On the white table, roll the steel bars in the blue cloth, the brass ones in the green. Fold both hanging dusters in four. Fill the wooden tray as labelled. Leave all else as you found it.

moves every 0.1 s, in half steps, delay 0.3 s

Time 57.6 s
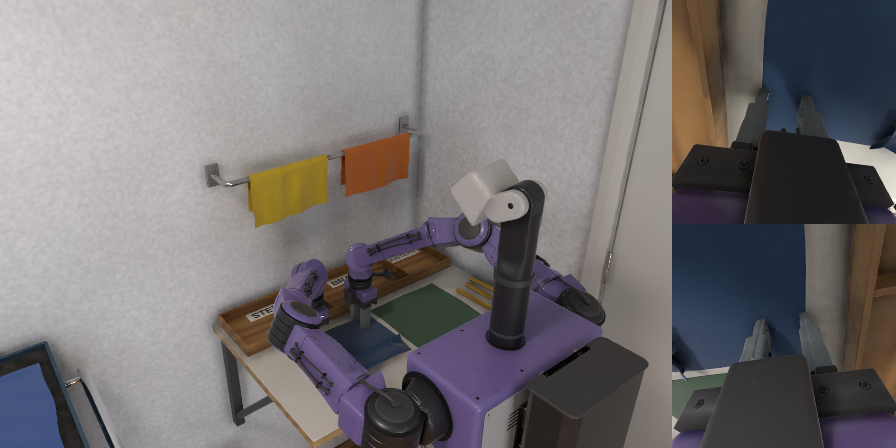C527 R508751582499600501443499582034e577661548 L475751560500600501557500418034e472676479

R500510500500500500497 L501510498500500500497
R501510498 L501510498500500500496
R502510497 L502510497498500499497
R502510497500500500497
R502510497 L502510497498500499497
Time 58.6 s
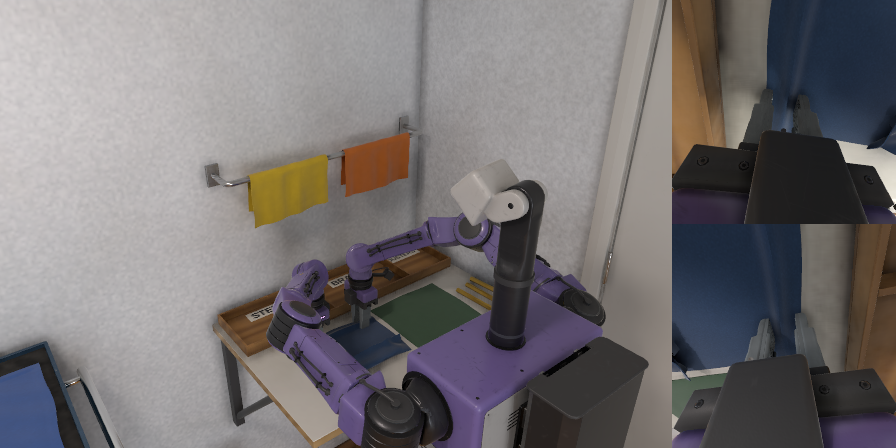C527 R508751581499600501443498582025e577660548 L476751559500600501557500418023e471675478

L502510497497500500497
R502510497500500500497 L504510495
R504510495 L501510496500500500497
R504510495500500500497 L502510494
R504510495 L501510496498500499497
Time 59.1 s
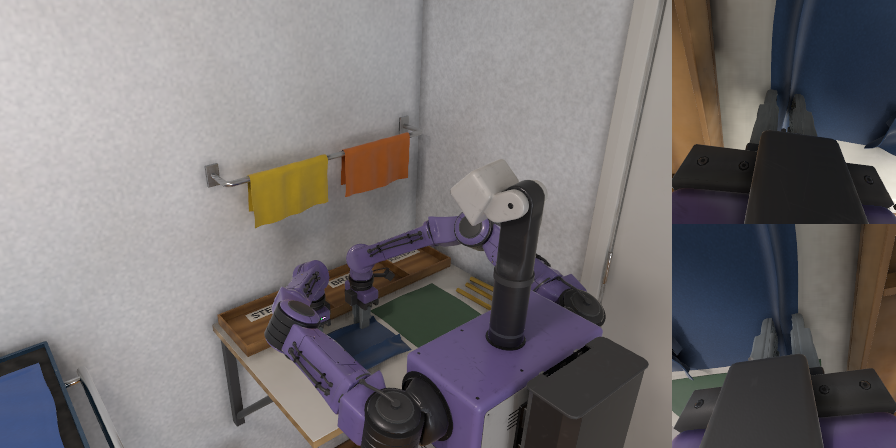C527 R509751580499600501443499582016e577660548 L476751558500600500557500418017e471675478

R502510497498500499497 L501510496
L500510497498500499497
R503510500498502499497
L498510499498500499497
hold
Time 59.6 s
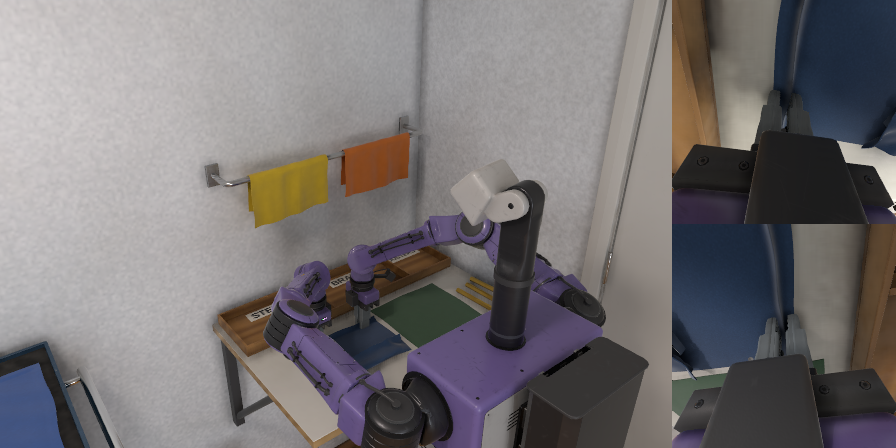C527 R509751580499600501443498582010e578659548 L477751558500600500557500418006e470674477

R502510501498500499497 L500510500
hold
hold
L500510500500502500508
hold
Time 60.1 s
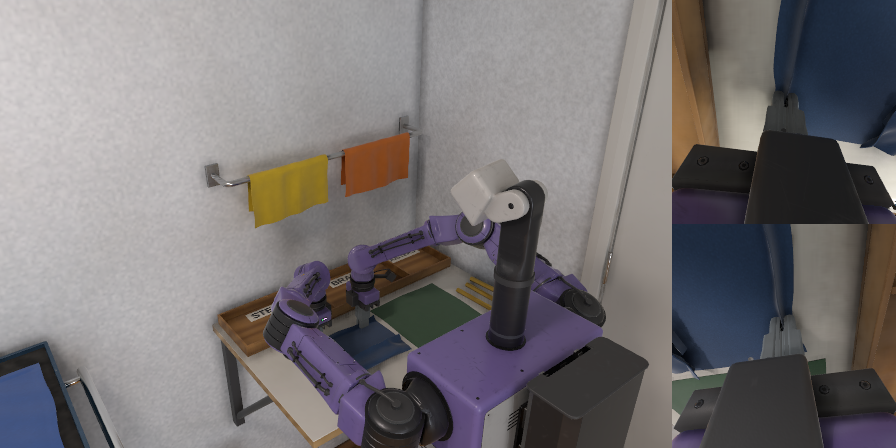C527 R509751579499600501443499582002e578659548 L477751557500600500557500418002e470674477

R500510500500500500508
L498510499498500499500
hold
hold
R503498500498500499490 L501498498498500499490
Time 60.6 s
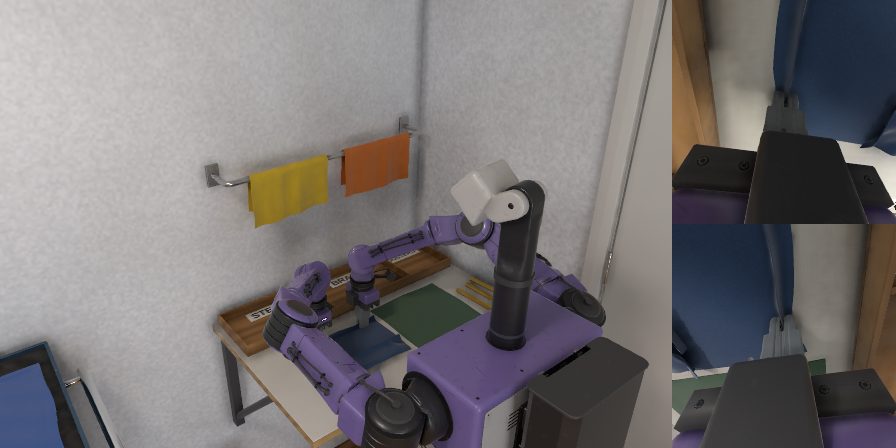C527 R509751579499600501443498582002e578659548 L477751557500600501557501418003e470674477

R504486495 L502486494
R506474492 L505474491
R510464487 L508464486
R514458483e523468500 L512458481
R517456478 L514456478502500501500
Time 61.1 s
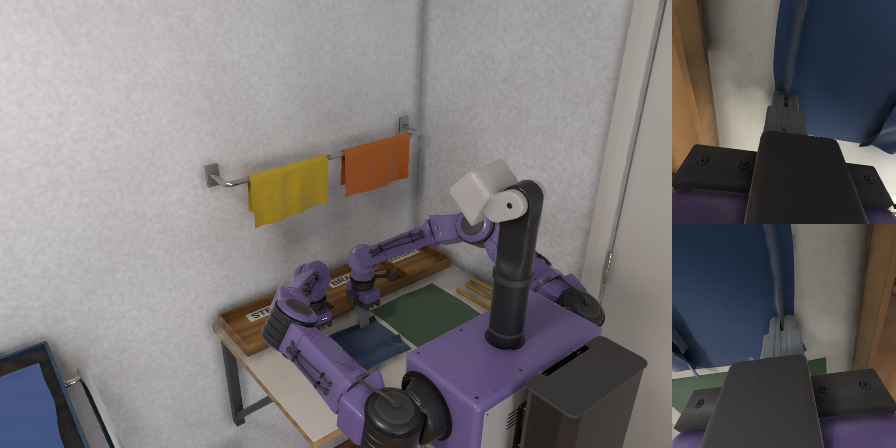C527 R510750579500600501443499582002e579657547 L477750557501600500557500418002e469672476

R518452474502500501500 L518452474503500502500
R523450467503500502500 L523450467505500504500e480456467
R529448459505500504500 L528446458505500504500e480452461
R535448452505500504500 L534448450505500504500e479454458
R538454446505500504500 L538452446505500504500e483450456
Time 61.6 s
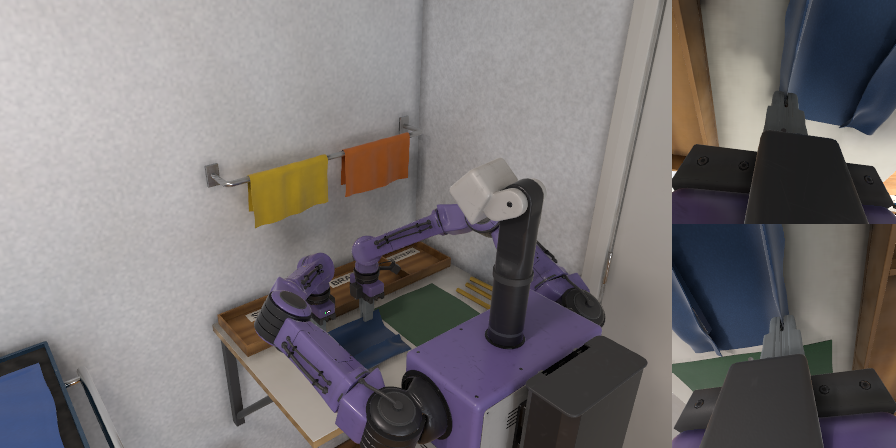C527 R514740574498600502443497582002e584648546 L481740552499600503557503418002e466664471

R539460444506500505500 L540460442506500505500e485452455
R543468439506500505500 L541468441506500505500e487454455
R545472436508500506500 L545474436508500506500e487458455
R550484430509500505500 L549484431508500506500
R552496427509500505500 L551494425508500506500
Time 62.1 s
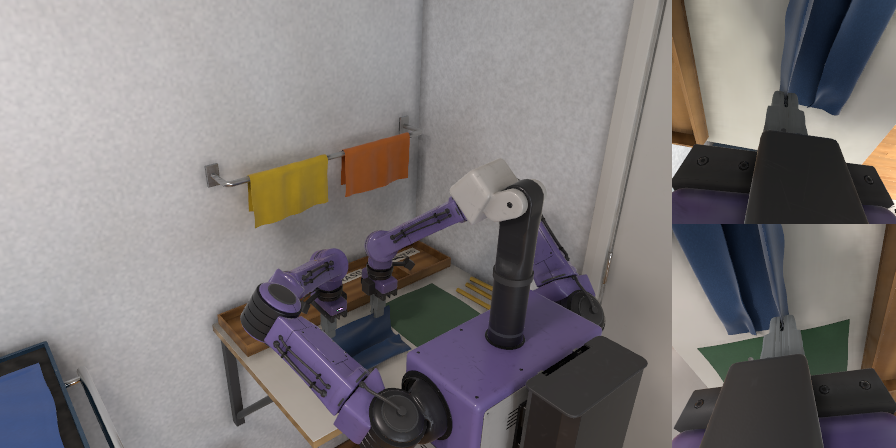C527 R521731564495600507443492582002e594635541 L488731542495600507557508418002e462654462

R554510425509500505500 L552510424508500506500
R552522427508500506500 L551522425508500506500e498476470
R546528435508500506500 L546530435508500506500e500484480
R540532445506500505500 L539532444506500505500e501490488
R532532456506500505500 L533532455506500505500e504492495
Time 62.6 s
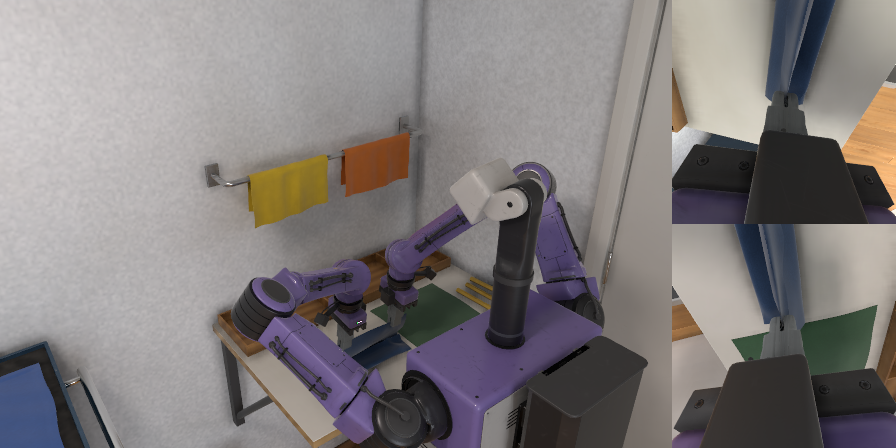C527 R531731549491599513444484581002e601624531 L498731527491599513556516419002e461646453

R527532463505500504500 L527532463505500504500e504494501
R522530469505500504500 L522530469505500504500
R518530474506500502500 L518530474505500504500
R514528478 L514528478
R512528481505500504500 L512528481503500502500
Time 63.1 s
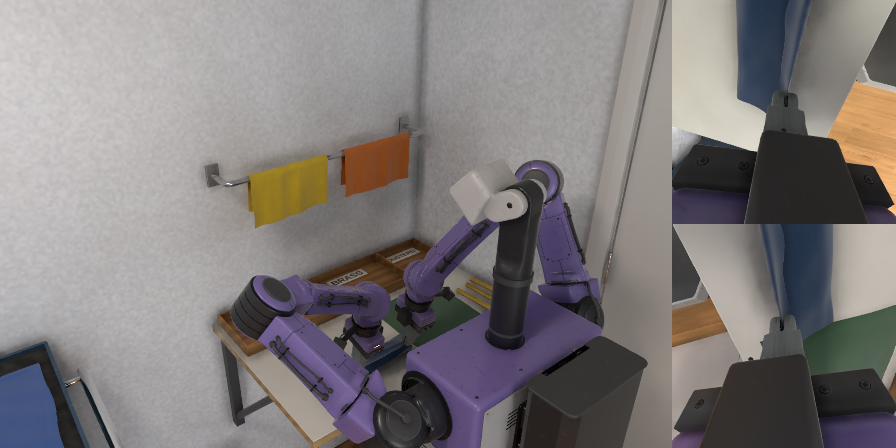C527 R538737539487598518445478580002e600620523 L505737517487598518555522420002e462645452

R511528486 L508528486504500501500
R509526489503500502500 L509526489
R505518494502500501500 L505518494503500502500
R502510497 L502510497
hold
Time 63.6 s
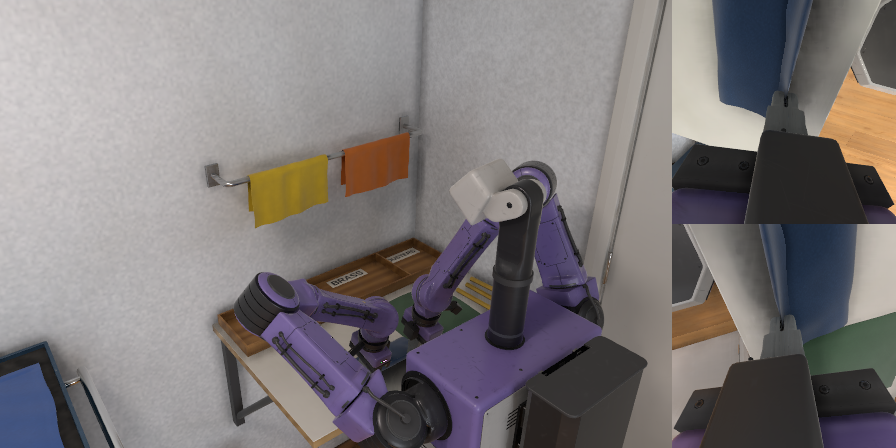C527 R540743536485597520445475580002e593619515 L508743513486597521555525420002e463645454

hold
hold
hold
R500508500 L500508500
R500518500 L501518498
R500526500 L501526498
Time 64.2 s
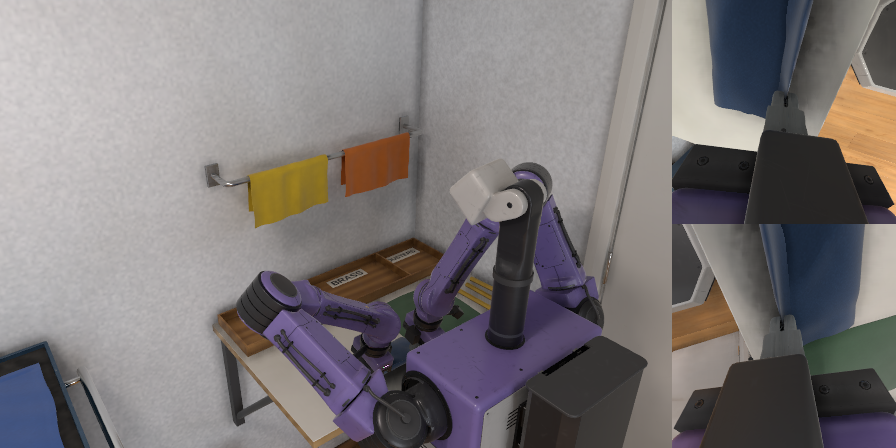C527 R541744535485597521445474580002e591619514 L508744513485597521555526421002e464644455

R501526498 L501528498e495518513
R501518498 Le494516508
R501510498
L500502500
hold
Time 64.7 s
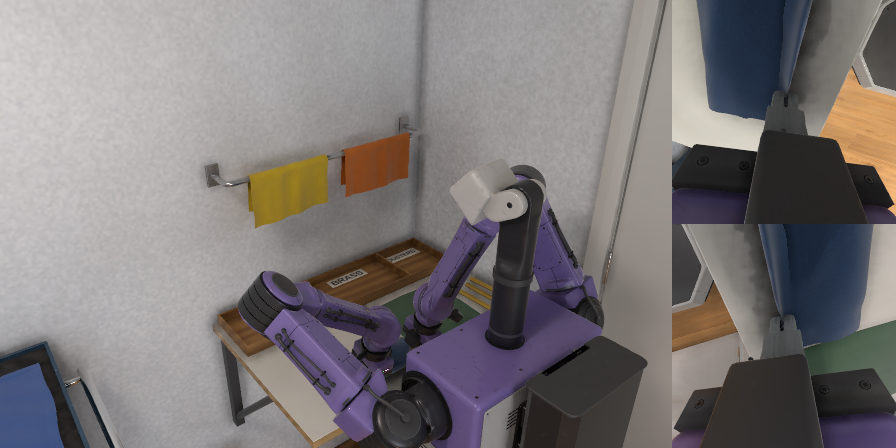C527 R541748535485597521445474580002e585621512 L508748513485597521555526420002e464647458

hold
R500500500500500500522 L500500500500500500522
hold
hold
hold
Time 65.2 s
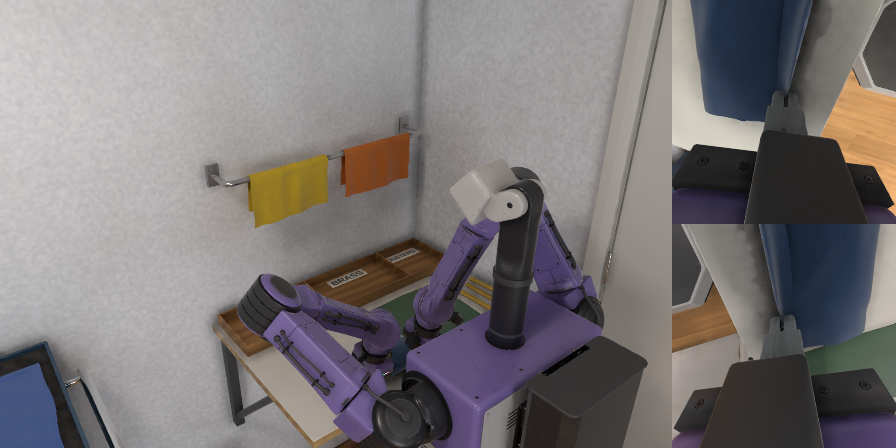C527 R541749535485597521445474580010e585621512 L508749513485597521555526421020e463647458

R501500498 L501500498
R504498495 L502500494
R505498491 L505498491
R506494489 L507496488
R506492489 L507492491498500499500
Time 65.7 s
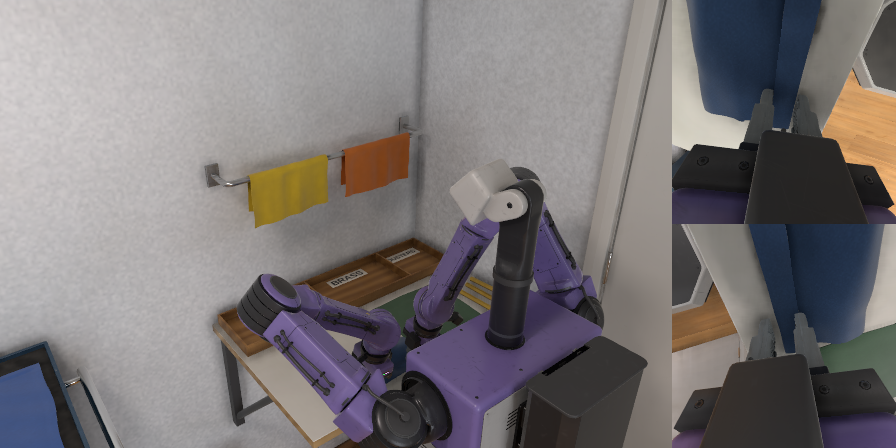C527 R541749535485597521445474580024e585621512 L508749513485597521555526421024e463647458

R507488491497500498500 L506488492497500498500
R506482492494500495500 L505480494492500494500
R505470494489500491500 L505470494489500491500
R504462495486500492500 L507462495487500490500
R504458495485500490500 L504458495486500492500
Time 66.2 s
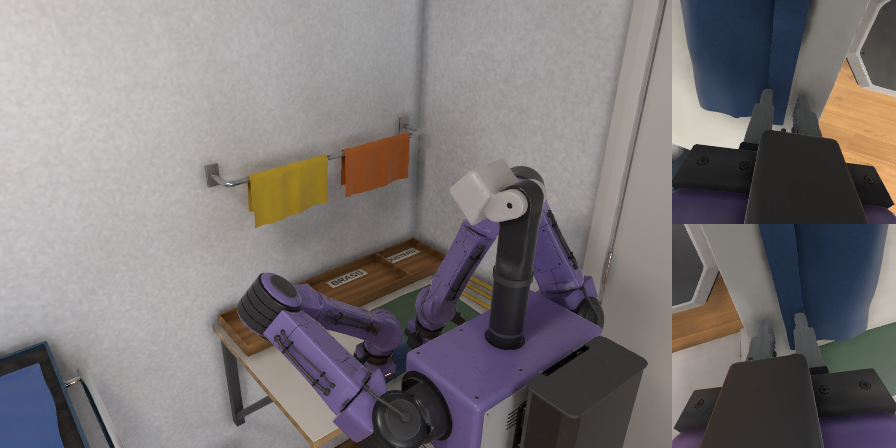C527 R542748533486597520445475580024e588620512 L509748511486597520555525420024e463646456

R504466498488500493500e555508550 L502466497489500494500
R501478498e532506530 L501478498
R501492498e512504514 L500492500497500498500
L500498500
hold
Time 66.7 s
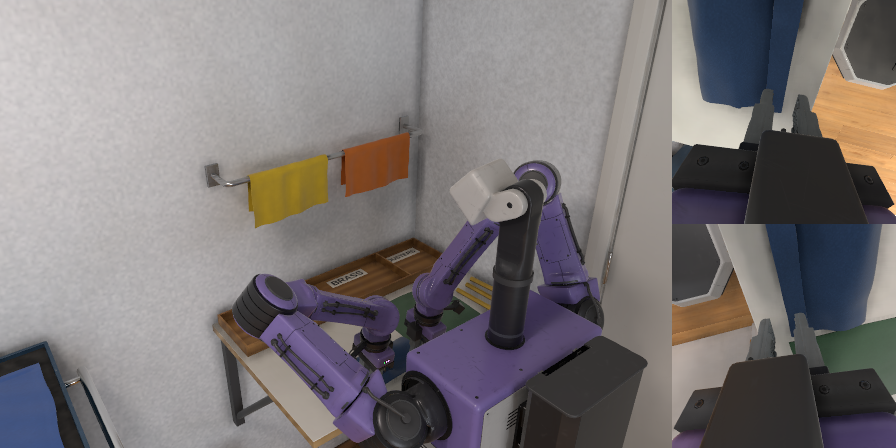C527 R543740532491599512444485581024e601620524 L510740510491599512556515419024e462644452

hold
R515492517497504498500 L500496516497500498540
R531482535494510495500 L500492533494500495540
R543474552489514494500 L499490547491500493524
R550472557488516493500 L501492554489500491500e505524532
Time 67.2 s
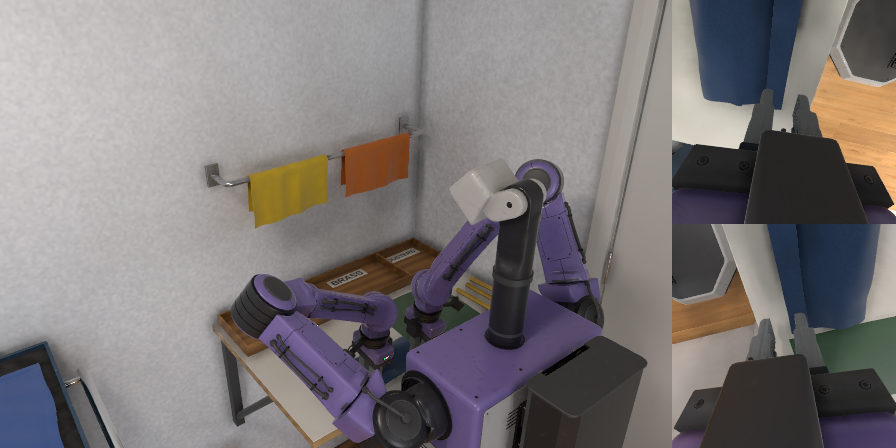C527 R543740532492599511444486582024e602621525 L510740510492599511556514418027e462644453

R548470558488518493500 L502494555488500493500e507526536
R547470557489520491500 L503496558488500493500
R543470559491526493500 L504500559491500493500
R540474559492534494500 L506504561494500495500
R536476558495542496500 L507510562
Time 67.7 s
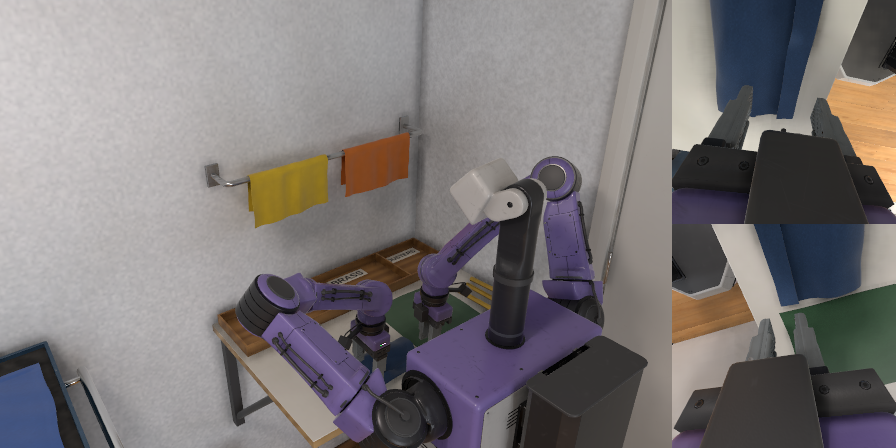C527 R553734543497600504453495588024e616623531 L510738521498600503557504418066e464649459

R530478556497546498500 L509516560
R525480550500546500500 L509520553
R519482543500542500500 L510524546
R514486537500536500500 L509524537
R509490527500530500500e501500498 L508522532
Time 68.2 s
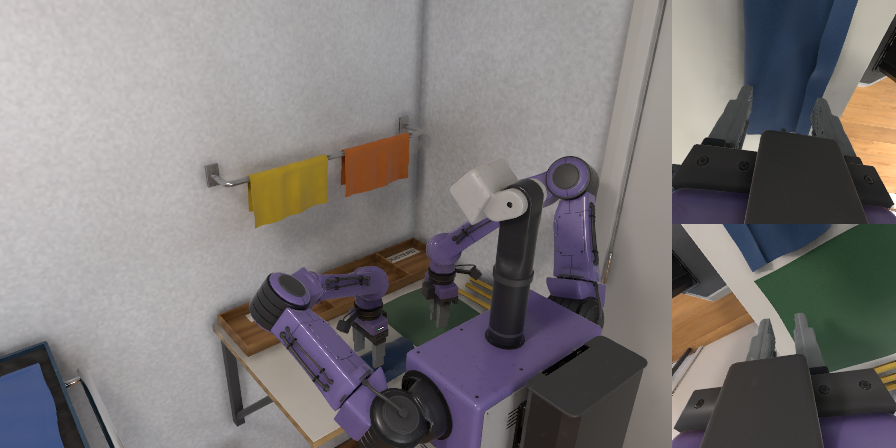C527 R559729554500600500476500597024e622623531 L512740532500600500557500418066e469653468

R504494518501520498500 L506516522
hold
R500500503
hold
hold
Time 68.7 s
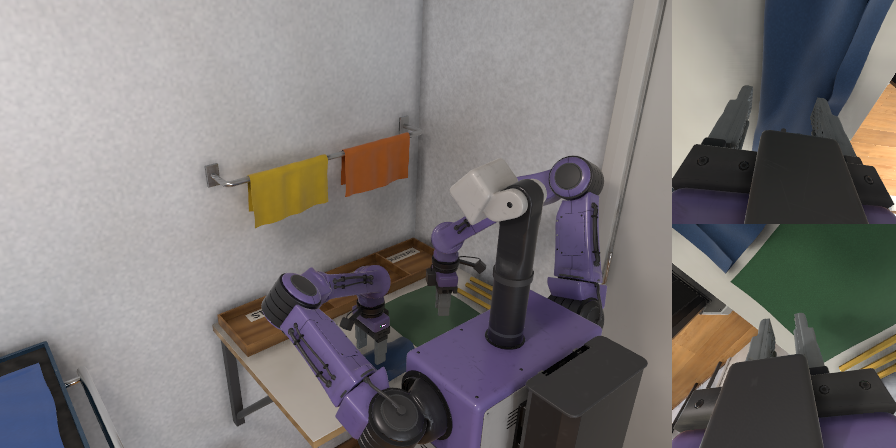C527 R562727561500600500500500600024e622622530 L513744539500600500557500418066e472657473

L500508500
L500516500
L501524498e496518505
L500526500
L500528500
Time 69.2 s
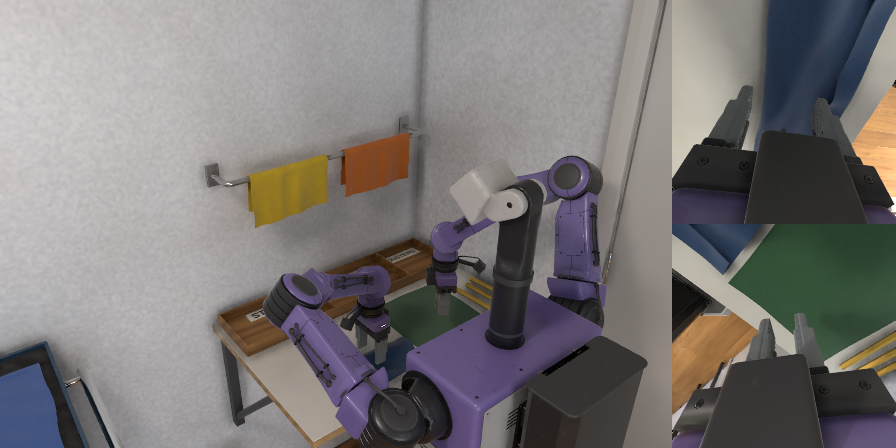C527 R562727561500600500500500600024e622622530 L513745539500600500557500418066e472658474

L500526500
hold
L500508500
hold
hold
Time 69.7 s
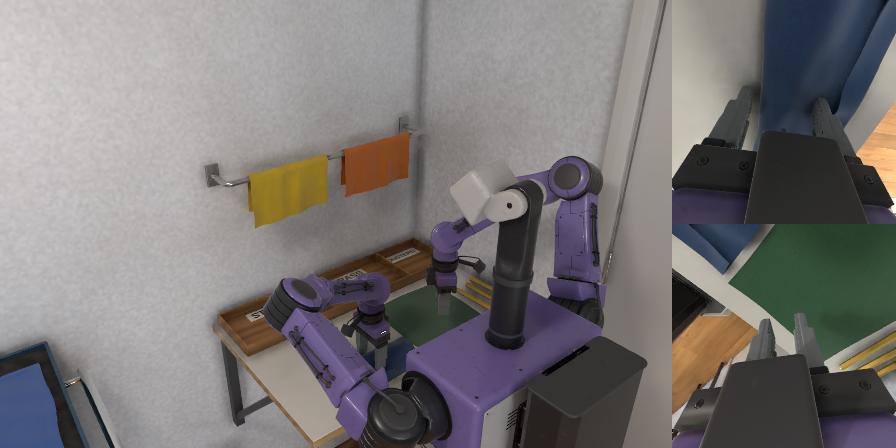C527 R562727561500600500500500600024e622623530 L513750539500600500557500418066e472661475

L500500500498500499492
hold
L500500500500500500492
hold
L500500500500500500492
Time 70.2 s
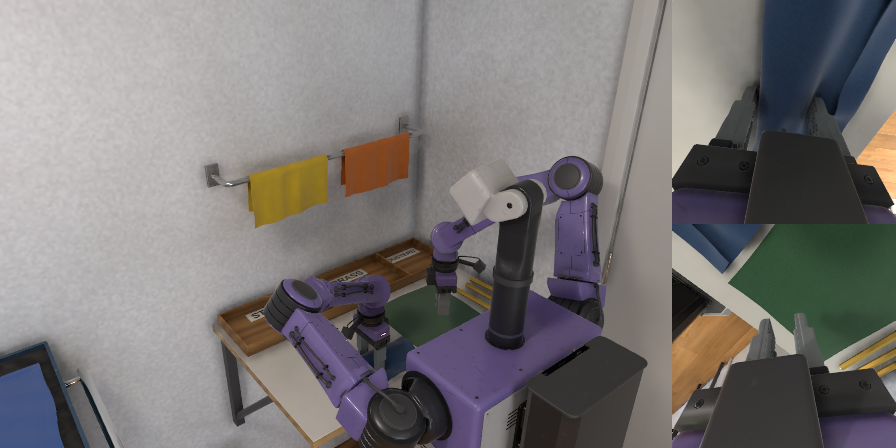C527 R562727561500600500500500600024e622623530 L513751539500600500557500418058e472661475

L500500500500500500500
L500500500500500500492
hold
L500500500500500500492
hold
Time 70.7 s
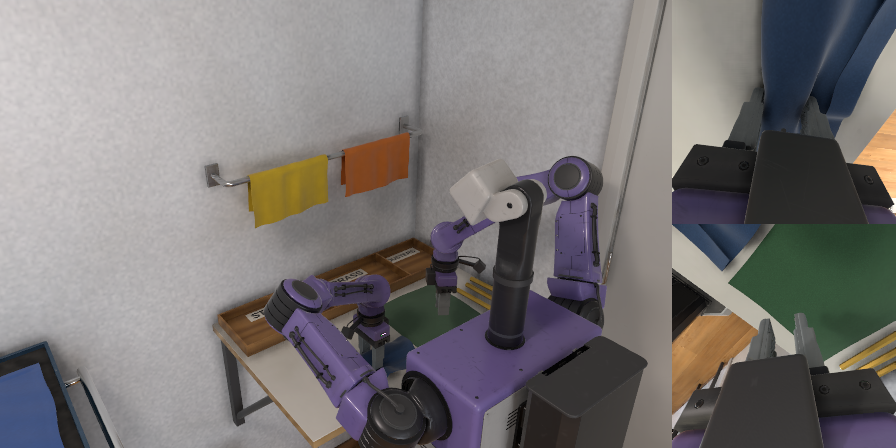C527 R562727561500600500500500600024e622623530 L513751539500600500557500418039e472661475

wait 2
L500496497500500500490
L500490497
L501482498
L501476498
L501468498
L502466497
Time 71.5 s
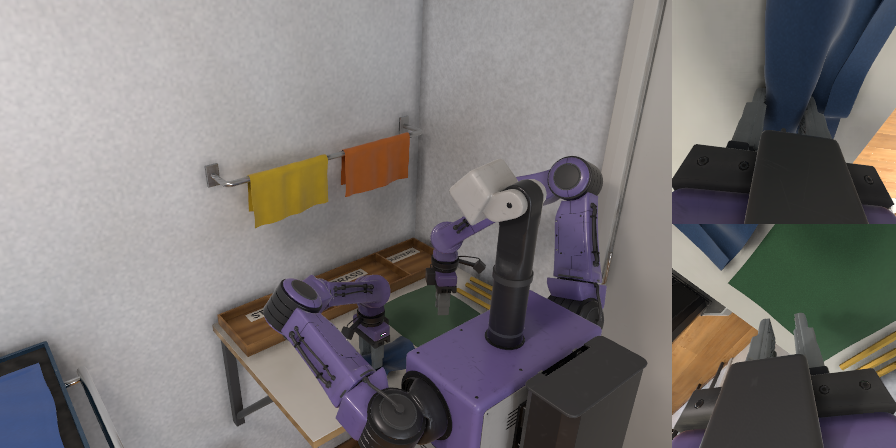C527 R562727561500600500500500600024e622623530 L513750539500600500557500418038e472661475

L502456497
L501450496
L499442494e494478485
L498442493e492476481
L498442493
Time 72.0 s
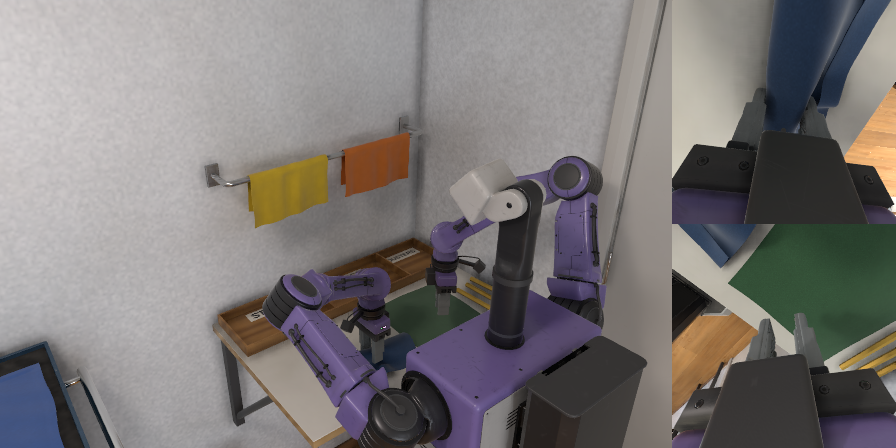C527 R562727561500600500500500600024e622623530 L513742539500600500557500418039e472657473

L498444493
L498448493
L498452493
L498466496
hold
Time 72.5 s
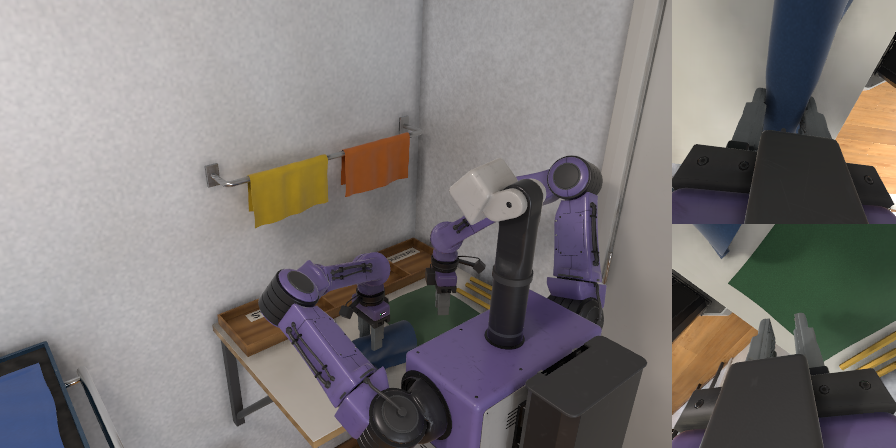C527 R562727561500600500500500600024e622622530 L513732538500600500557500418039e471652469

hold
hold
hold
hold
hold
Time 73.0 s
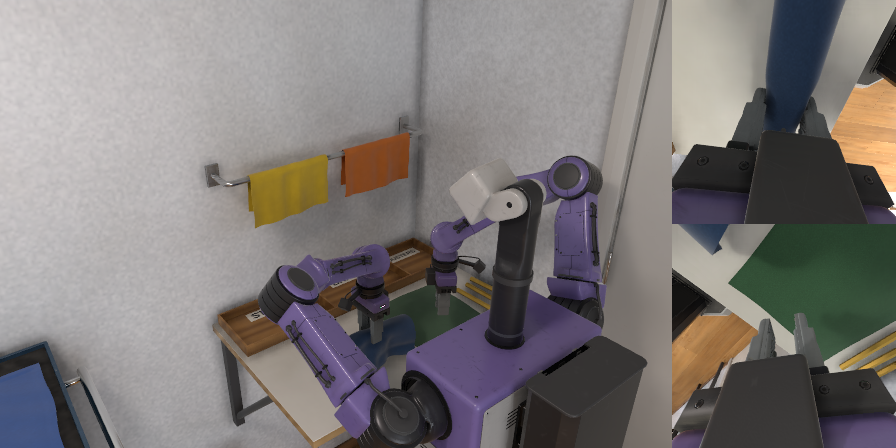C527 R562727561500600500500500600024e622622530 L513729537500600500557500418039e471650468

hold
hold
hold
hold
hold
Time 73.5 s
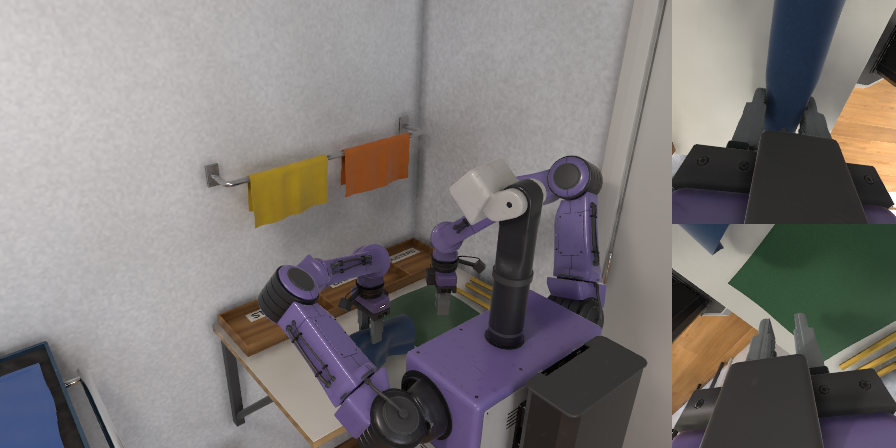C527 R562727561500600500500500600024e622622530 L513729537500600500557500418039e471650468

hold
hold
hold
hold
L483494492500490500500
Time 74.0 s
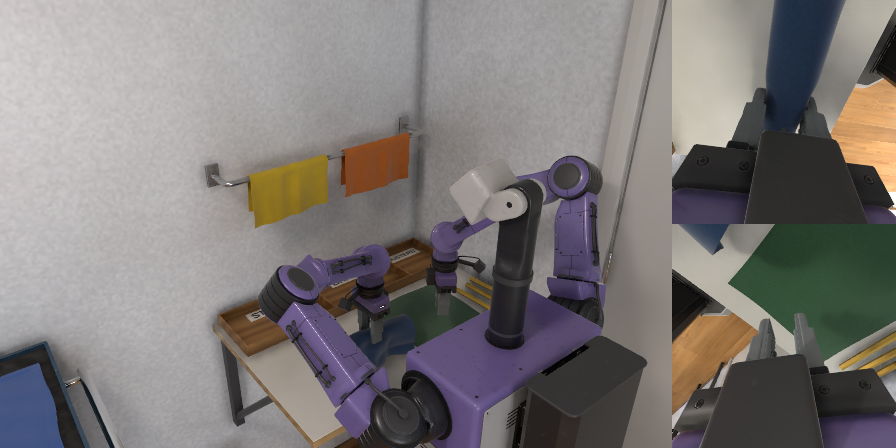C527 R562727561500600500500500600024e622622530 L513729537500600500557500418039e471650468

L467494484500480500500
L452494477500472500500e473492469
L447494474500470500500
L447494474500468500500
L446494475500466500500
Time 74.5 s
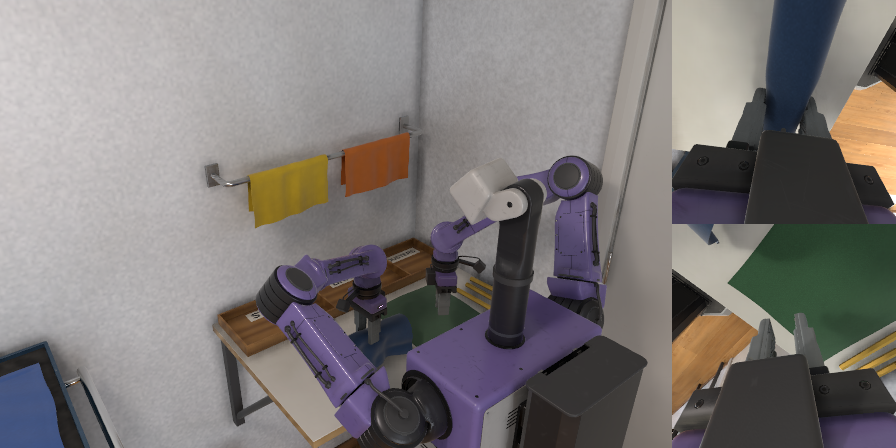C527 R562727561500600500500500600024e622622530 L509728535500600500563500423039e469648465

L446494475500466500500
L446494475499466502500
L444494474499464502500
L444496474499462502500e480494464
L443496473500460500500
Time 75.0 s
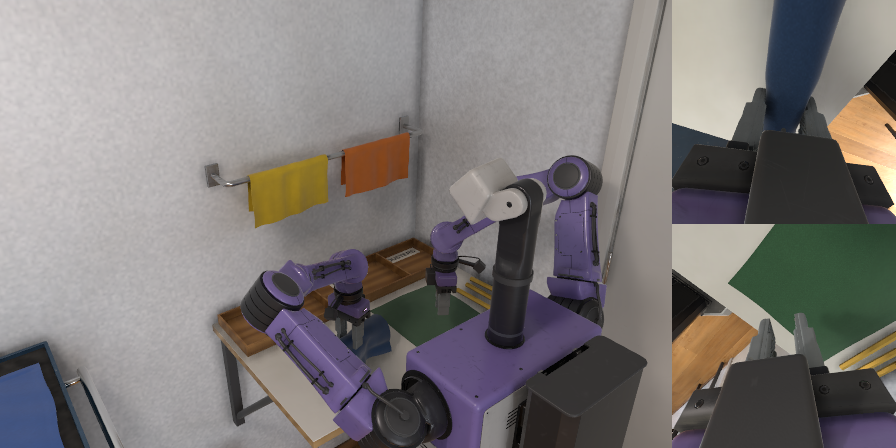C527 R562727561500600500500500600024e622622530 L497728530500600500580500440039e464646458

L444496471500460500500
L444496471500460500500
L444494471500458500500
L444496471500456500500
L444496471500454500500
